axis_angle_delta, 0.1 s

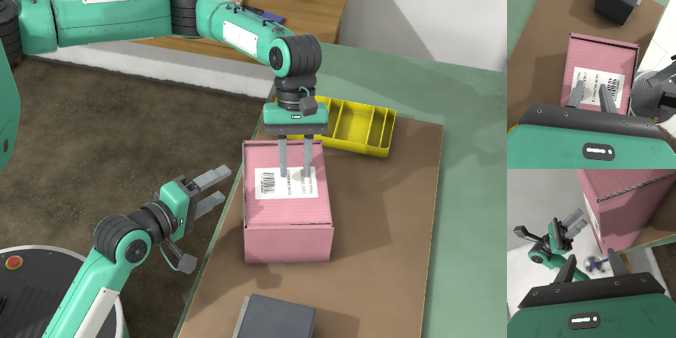R 568 42 152, 58 80 -12, -17 -3 -98, 61. L 694 108 151, 11 -44 -89, -98 -19 -2, 31. Base. Camera 765 -696 1022, -12 67 -74, 98 19 1

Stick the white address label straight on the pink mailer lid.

right position: -0.9 -4.0 1.0; rotation: -0.02 0.06 1.00 0.5; gripper: 8.0
left position: -3.0 -0.6 -0.2; rotation: -0.19 0.98 0.00 1.0; gripper: 3.1
base: 0.0 0.0 0.0
